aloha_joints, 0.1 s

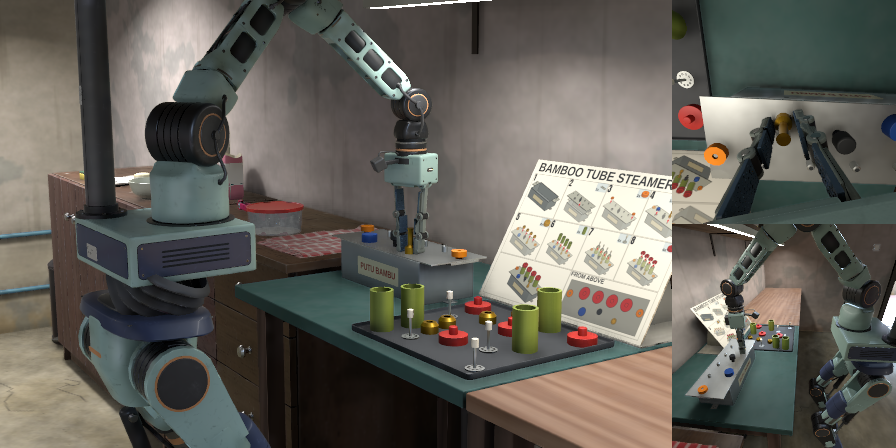R joints -27 42 -28 99 26 46 151, 540 59 895, 0 0 -100, -27 96 0, 30. Torso joints 373. Base. Camera -650 -1540 1283, 53 83 -17, 84 -54 -1
[-0.470, 0.729, -0.485, 1.721, 0.449, 0.807, 2.637, 0.22, 0.373, 0.000, 0.000, 0.000]

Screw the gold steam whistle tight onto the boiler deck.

[-0.396, 0.705, -0.384, 1.723, 0.357, 0.785, 2.275, 0.24, 0.373, 0.000, 0.000, 0.000]
